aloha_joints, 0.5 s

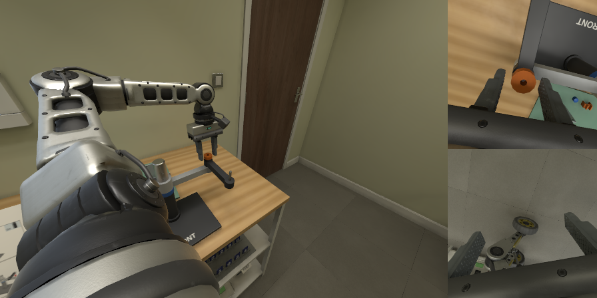R joints 90 135 -123 122 -109 63 -128, 100 -499 792, 0 0 -100, -87 -50 0, 110. L joints 30 110 -32 107 110 -84 97, 308 484 1006, 0 -6 -100, -100 -3 0, 47. Torso joints 395. Base. Head 55 30. Camera 92 74 1293, 50 71 -50, 82 -57 0
[0.521, 1.913, -0.556, 1.861, 1.912, -1.474, 1.696, 0.42, 1.579, 2.356, -2.143, 2.134, -1.906, 1.105, -2.234, 1.00, 0.395, 0.000, 0.000, 0.000, 0.960, 0.522]

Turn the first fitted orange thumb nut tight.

[0.402, 1.987, -0.496, 1.902, 1.919, -1.395, 2.697, 0.42, 1.579, 2.356, -2.142, 2.135, -1.906, 1.105, -2.234, 1.00, 0.395, 0.000, 0.000, 0.000, 0.960, 0.522]
